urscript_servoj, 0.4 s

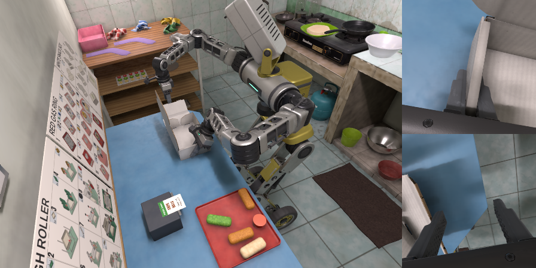R joints 117 63 -117 100 103 -84 34, 438 -326 78, 0 5 -100, 0 -100 -5, 65. L joints 96 23 -107 121 -129 82 -74, 436 46 22, 59 0 -81, 1 -100 0, 9. Torso joints 309. Base. Camera 598 783 832, -20 -70 -68, -93 36 -9
servoj([2.0458, 1.1002, -2.0413, 1.7501, 1.8055, -1.4662, 0.5867]) # right
rq_move(105) # right
servoj([1.6838, 0.4063, -1.8696, 2.1158, -2.2433, 1.4313, -1.2958]) # left
rq_move(234) # left
set_torso([0.309])
set_base([0.000, 0.000, 0.0000])

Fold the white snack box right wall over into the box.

servoj([2.0267, 1.0964, -1.9614, 1.7464, 2.0772, -1.3506, 0.5689]) # right
rq_move(104) # right
servoj([1.6819, 0.4041, -1.8756, 2.1179, -2.2626, 1.4274, -1.2928]) # left
rq_move(255) # left
set_base([0.000, 0.000, -0.0001])
